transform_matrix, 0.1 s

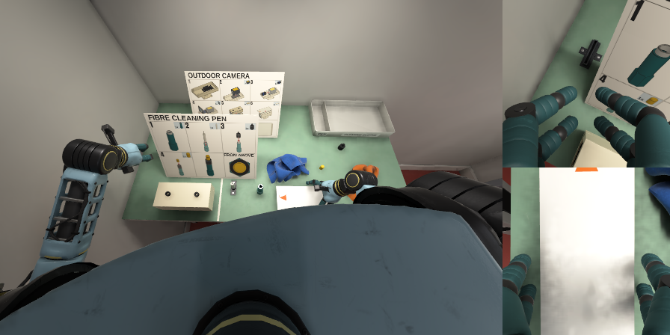R 213 -317 35, 7 33 -94, 97 -24 -1, 112, tips 19 -65 131, 19 65 131, -19 65 131, -19 -66 131. L 464 297 229, 50 8 -86, 16 -99 0, 18, tips 18 17 131, 19 -17 131, -19 -17 131, -19 17 131. Base. Head -14 66. Camera 109 -14 742, 39 -10 -91, -24 -97 0
right matrix: 0.229 0.971 0.074 0.213 0.912 -0.241 0.331 -0.317 0.339 -0.008 -0.941 0.035; gripper: 0.112; thumb: 0.019 -0.065 0.131; index: 0.019 0.065 0.131; middle: -0.019 0.065 0.131; ring: -0.019 -0.066 0.131
left matrix: 0.853 0.159 0.497 0.464 0.136 -0.987 0.082 0.297 0.504 -0.002 -0.864 0.229; gripper: 0.018; thumb: 0.018 0.017 0.131; index: 0.019 -0.017 0.131; middle: -0.019 -0.017 0.131; ring: -0.019 0.017 0.131
base: 0.000 0.000 0.000
head: -0.241 1.151

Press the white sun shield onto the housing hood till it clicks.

right matrix: 0.230 0.970 0.076 0.214 0.913 -0.242 0.328 -0.314 0.336 -0.006 -0.942 0.022; gripper: 0.111
left matrix: 0.853 0.159 0.497 0.464 0.136 -0.987 0.082 0.297 0.504 -0.003 -0.864 0.229
head: -0.240 1.151
